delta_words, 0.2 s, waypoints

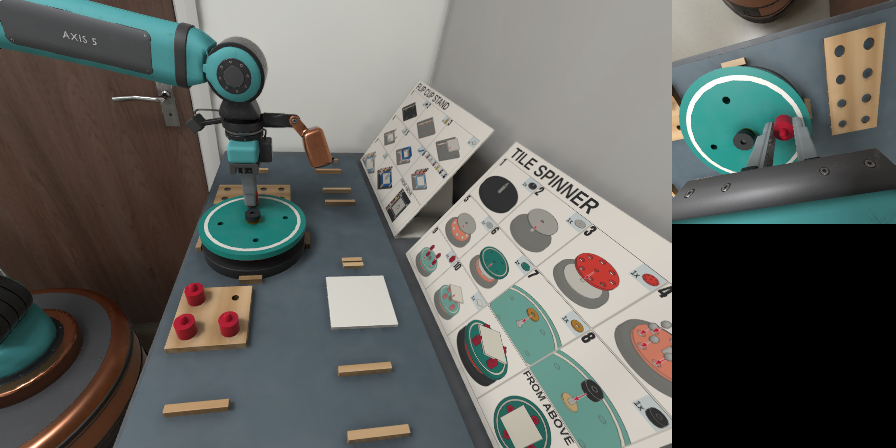R -142 328 529, 0 100 0, -13 0 99, 25. Base. Camera 422, 4 59 81, 100 -7 0

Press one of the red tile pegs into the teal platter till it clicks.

R up 1 tipaway 0 close 25 B500500500
